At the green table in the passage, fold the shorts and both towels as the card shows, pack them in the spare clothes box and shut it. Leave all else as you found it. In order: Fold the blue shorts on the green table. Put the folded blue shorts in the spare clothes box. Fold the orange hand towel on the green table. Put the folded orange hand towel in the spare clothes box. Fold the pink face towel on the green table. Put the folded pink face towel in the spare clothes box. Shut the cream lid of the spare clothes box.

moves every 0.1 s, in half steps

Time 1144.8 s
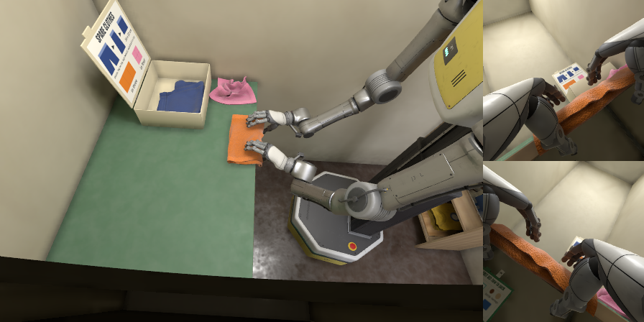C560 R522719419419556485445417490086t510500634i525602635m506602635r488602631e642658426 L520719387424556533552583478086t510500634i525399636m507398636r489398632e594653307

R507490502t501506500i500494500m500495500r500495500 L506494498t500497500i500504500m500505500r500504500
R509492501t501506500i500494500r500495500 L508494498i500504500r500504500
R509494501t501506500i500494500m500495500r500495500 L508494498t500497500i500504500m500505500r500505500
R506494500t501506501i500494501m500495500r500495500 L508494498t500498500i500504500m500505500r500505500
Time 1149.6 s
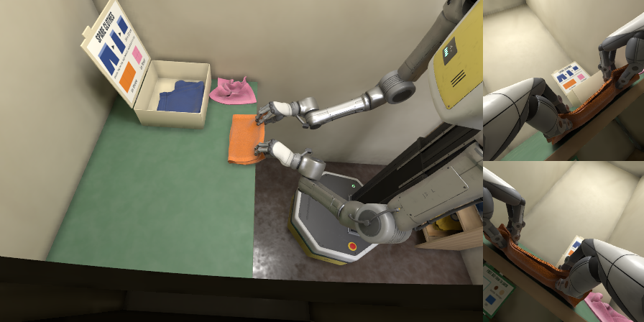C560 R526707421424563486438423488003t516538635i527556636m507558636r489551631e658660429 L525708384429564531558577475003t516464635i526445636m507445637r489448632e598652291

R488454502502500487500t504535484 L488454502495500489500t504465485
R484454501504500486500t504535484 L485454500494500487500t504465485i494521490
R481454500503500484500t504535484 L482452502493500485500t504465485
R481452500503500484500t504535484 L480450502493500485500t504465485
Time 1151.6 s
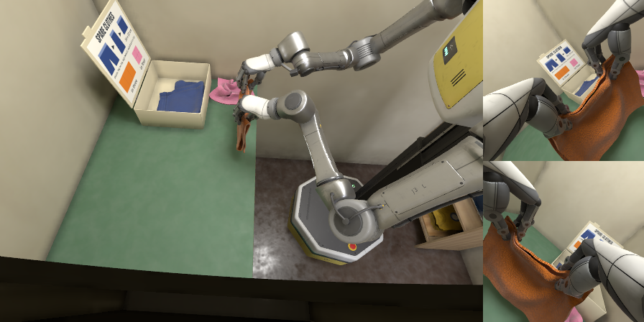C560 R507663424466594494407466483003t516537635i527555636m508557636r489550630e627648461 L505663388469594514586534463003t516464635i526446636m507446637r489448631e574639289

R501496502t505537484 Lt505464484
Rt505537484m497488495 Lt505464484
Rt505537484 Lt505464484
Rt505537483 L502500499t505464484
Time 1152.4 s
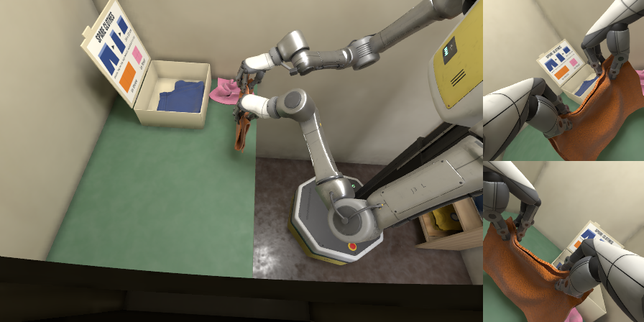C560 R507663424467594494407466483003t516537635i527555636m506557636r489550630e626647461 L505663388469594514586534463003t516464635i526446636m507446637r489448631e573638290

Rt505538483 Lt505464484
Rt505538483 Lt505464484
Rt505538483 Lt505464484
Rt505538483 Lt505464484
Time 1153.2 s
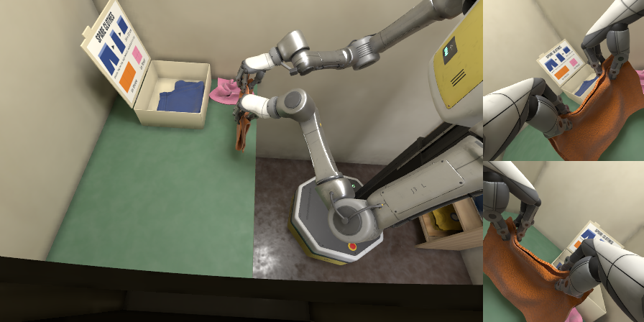C560 R507663424467594494407466483003t516537635i527555636m506557636r489550630e626647461 L505663388469594514586534463003t516464635i526446636m507446637r489448631e574638290

Rt505538483 Lt505464484
Rt505538483 Lt505464484
Rt505538483 Lt505464484
Rt505538483 Lt505464484
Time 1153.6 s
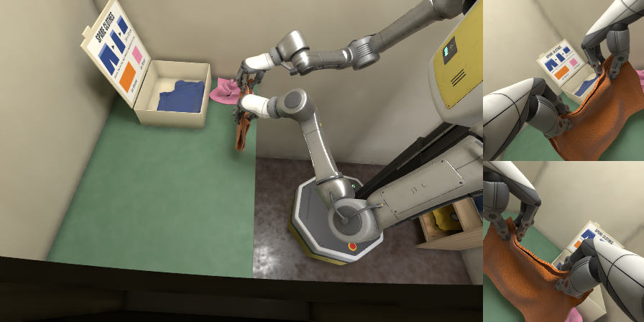C560 R507663424467594494407466483003t516537635i527555636m506557636r489550630e626647461 L505663388469594514586534463003t516464635i526446636m507446637r489448631e574638290

Rt505538483 Lt505464484
Rt505538483 Lt505464484
Rt505538483 Lt505464484
Rt505538483e502512472 Lt505464484
Rt505538483e506522444 Lt505464484
Rt505538483e506524431 Lt505464484
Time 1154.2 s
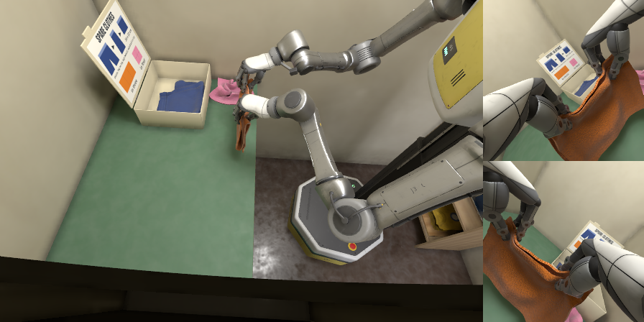C560 R507663425467594494407466483003t516537635i527555636m506557636r489550630e627650455 L505663388469594514586534463003t516464635i526446636m507446637r489448631e573639290

Rt505538483e503518434 Lt505464484
Rt505538483e500510458 Lt505464484
Rt505538483 Lt505464484
Rt505538483 Lt505464484
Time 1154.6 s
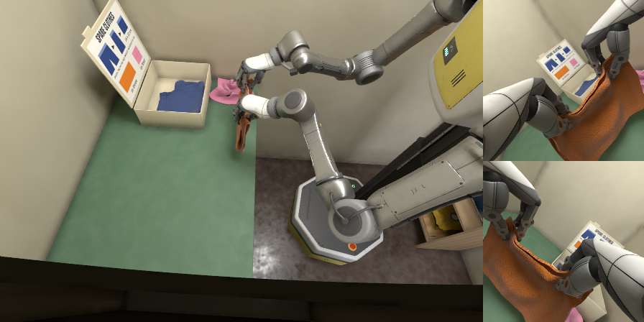C560 R507663424467594494407466483003t516537635i527555636m506557636r489550630e628652446 L505663388469594514586534463003t516464635i526446636m507446637r489448631e573639290

Rt505538483 Lt505464484
Rt505538483 Lt505464484
Rt505538483 Lt505464484
Rt505538483 Lt505464484
R500494506t505538483 L501496504t505464484
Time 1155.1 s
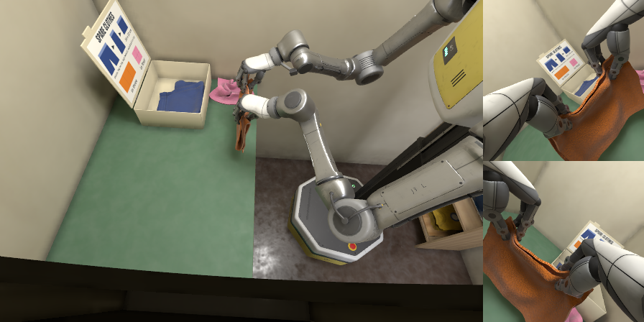C560 R507663424467594494407466483003t516537635i527555636m506557636r489550630e628652446 L505663388469594514586534463003t516464635i526446636m507446637r489448631e573639290

R495488516t505538483e487486538 L498490513t505464484
R491484524t505538483e483482552 L494486521t505464484
R488482529t505538483e481482541 L494482527t505464484
R489480531t505538483 L494480529t505464484
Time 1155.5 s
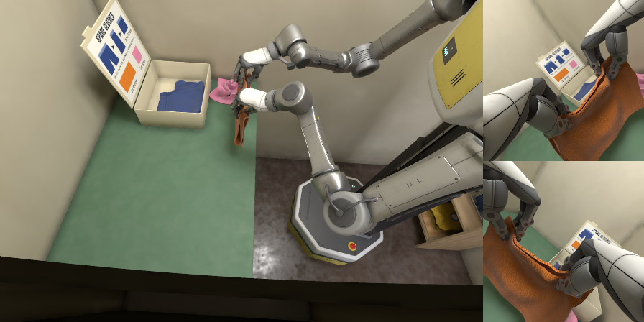C560 R504660429467594494407466483003t516537635i527555636m506557636r489550630e626650453 L504660393469594514586534463003t516464635i526446636m507446637r489448631e571638294

R487476533t505538483 L494480529t505464484
R487476533t505538483 L495478531t505464484
R486476536t505538483 L494476533t505464484e476486531
R486476536t505538483 L492476534t505464484
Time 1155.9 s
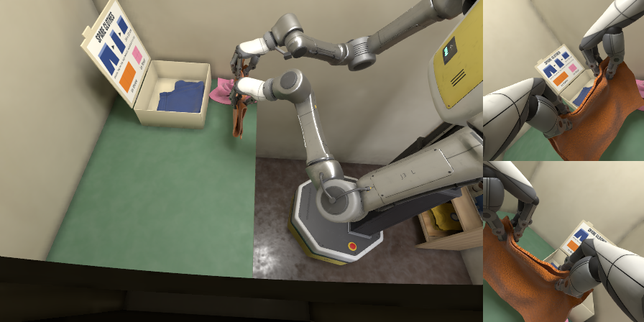C560 R501655437467594494407466483003t516537635i527555636m506557636r489550630e622647459 L502655400469594514586534463003t516464635i526446636m507446637r489448631e567636300

R484476536t505538483 L494478533500502500500t505464484
R484476536t505538483 L494478533t505464484
R485476534t505538483 L493478531t505464484
R487476531501502502500t505538483 L494478529t505464484
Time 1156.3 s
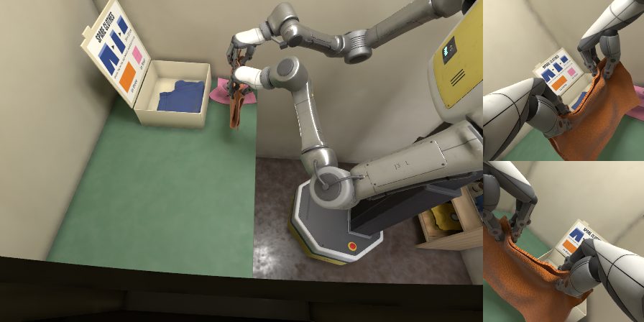C560 R497651444467594494407466483003t516537635i527555636m506557636r489550630e619643464 L500651408469594514586534462003t516464635i526445636m507446637r489448631e563634308

R488476529t505538483 L494478527t505464484
R490480528t505538483 L495480525t505464484
R489482526t505538483 L495482523t505464484
R491484519t505538483 L497486518t505464484
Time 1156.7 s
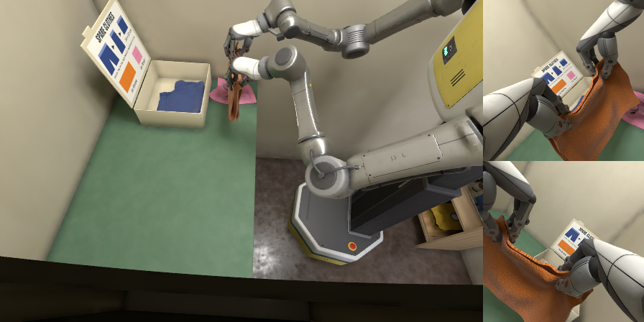C560 R495647450466594494408466484003t516537635i527555636m506557636r489550630e616640468 L498647413469594514586534462003t516464635i526445636m507446637r489448631e561631314

Rt505538483 Lt505464484
Rt505538483i493479490 Lt505464484
Rt505538483 Lt505464484
Rt505538483 Lt505464484
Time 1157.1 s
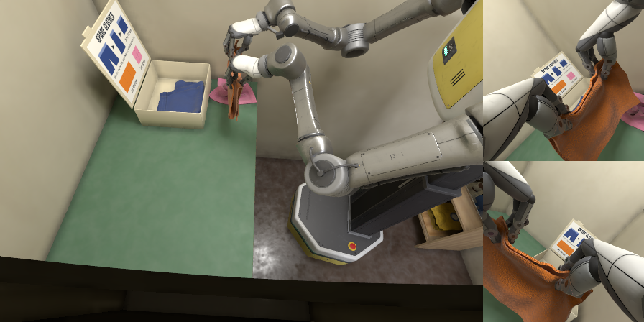C560 R494646450466594494408465484003t516537635i526555636m506557636r489550630e616639468 L498647414469594514586534462003t516464635i526445636m507446637r489448631e560631315

Rt505538483 Lt505464484
Rt505538483 Lt505464484 B503501499
R503498501t505538483 Lt505464484 B509503498
Rt505538483 Lt505464484 B516505496
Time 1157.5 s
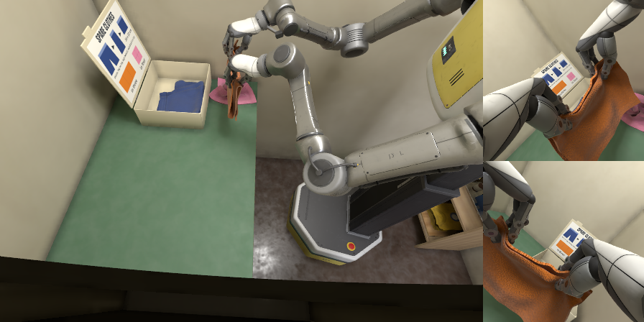C560 R493646451466594494408465484003t516537635i526555636m506557636r489550630e614639468 L496646415469594514586534461003t516464635i526445636m507446637r489448631e558631315

Rt505538483 Lt505464484 B522508494
Rt505538483 Lt505464484 B528510493
Rt505538483 L499500496t505464484 B534511491
Rt505538483 Lt505464484 B539513490
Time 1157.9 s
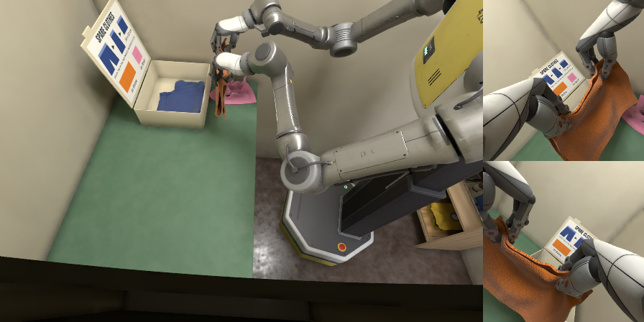C560 R481646454466594495407465486003t516537635i526555636m506557636r489550630e604639469 L483647418470594515585534459003t516464635i526445636m507446637r489448631e545631317

Rt505538483 Lt505464484 B543514489
Rt505538483 Lt505464484 B547515488
Rt505538483 Lt505464484 B550516487
Rt505538483 Lt505464484 B551517487
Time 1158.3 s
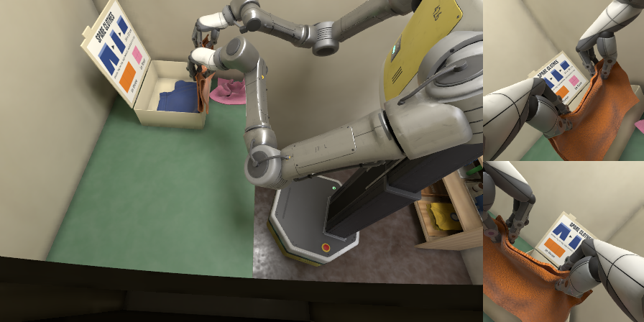C560 R462647459466594496407465490003t516537635i526555636m506557636r489550630e587639469 L463647423470594516583534456002t516464635i526445636m507446637r489448631e522631320

Rt505538484 Lt505464484i494521490 B552518487
Rt505538484 Lt505464484 B552517487
Rt505538483 Lt505464484 B551517487
Rt505537483 Lt505464484 B549516488
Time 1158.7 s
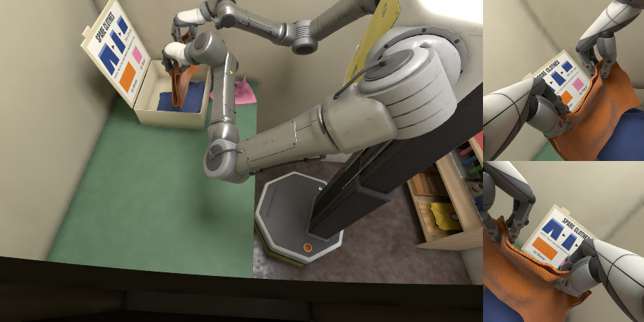C560 R442647466466594498406466493003t516537635i526555636m506557637r489550630e567639471 L442647429471594517582534453002t516464635i525445636m507446637r489448631e496631324

Rt505537483m500487493 Lt505464484 B546515488
Rt505537483 Lt504464484 B543514489
Rt505537483 Lt504464484 B538513490
Rt505537483 Lt504464484 B533511491
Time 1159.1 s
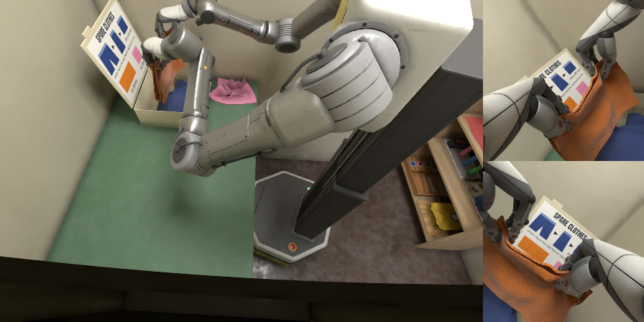C560 R426647472466594499406466497003t516537635i526555636m508557637r489550630e551639473 L425647435472594518580534450002t516464635i525445636m507446637r489448631e475631328

Rt505537483 Lt504464484 B528509493
Rt505537483 Lt504464484 B522507495
Rt505537483 Lt504464484 B515505496
Rt505537483 Lt504464484 B508503498
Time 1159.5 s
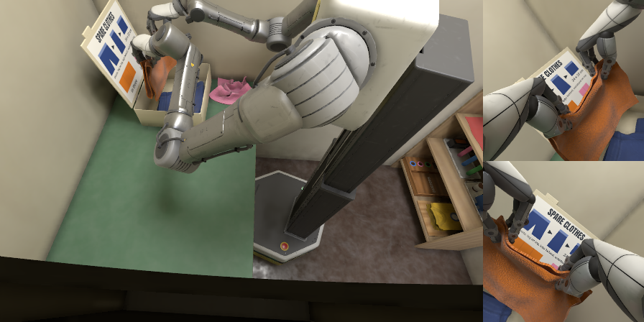C560 R419647475466594499406466498003t516537635i526555636m508557637r489550630e543639474 L417647438472594519579534449002t516464635i525445636m507446637r489448631e464631331

Rt505537483 Lt504464484
Rt505537483 Lt504464484
Rt505537483 Lt504464484
Rt505537483 Lt504464484
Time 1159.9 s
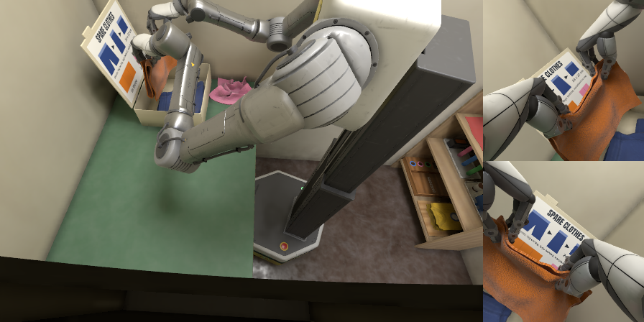C560 R420646474465594499406465498003t516537635i526555636m508557637r489550630e542639474 L417646438472594519579534449002t516464635i525445636m507446637r489448631e463631331

Rt505537483 Lt504464484
Rt505537483 Lt504464484
Rt505537483 Lt504464484
Rt505537483 Lt504464484
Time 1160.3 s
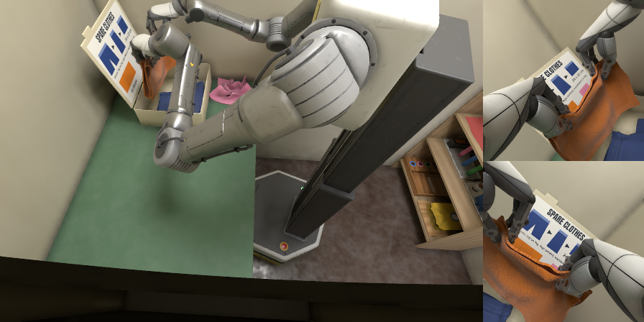C560 R419647475466594499406466498003t516537635i526555636m508557637r489550630e542639474 L417647438472594519579534449002t516464635i525445636m507446637r489448631e463631331

Rt505537483 Lt504464484
Rt505537483 Lt504464484
R501498497t505537483 L501498497t504464484
Rt505537483 Lt504464484
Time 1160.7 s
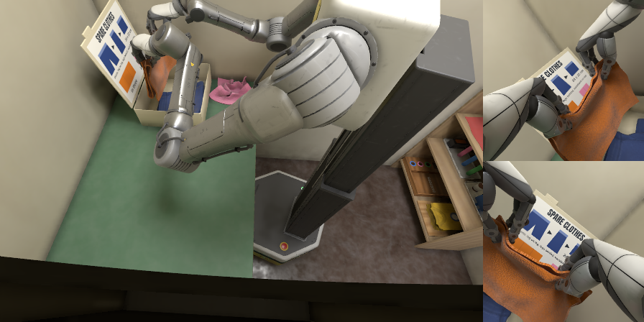C560 R419646474465594499406465498003t516537635i526555636m508557637r489550630e542639474 L417646438472594519579534449002t516464635i525445636m507446637r489448631e463631331

Rt505537483 Lt504464484
Rt505537483 Lt504464484
Rt505537483 Lt504464484
Rt505537483 Lt504464484
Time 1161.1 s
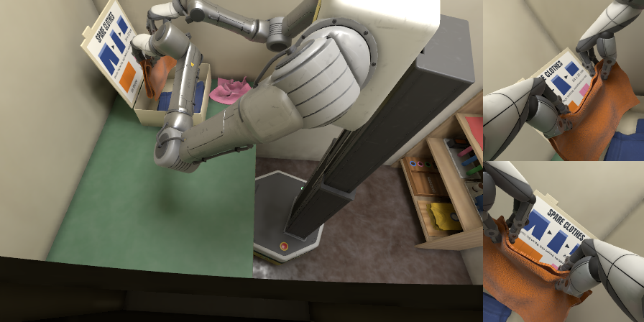C560 R419646474465594499406465498003t516537635i526555636m508557637r489550630e542639474 L417646438472594519579534449002t516464635i525445636m507446637r489448631e463631331

Rt505537483 Lt504464484
Rt505537483 Lt504464484
Rt505537483 L501498497t504464484
Rt505537483 Lt504464484
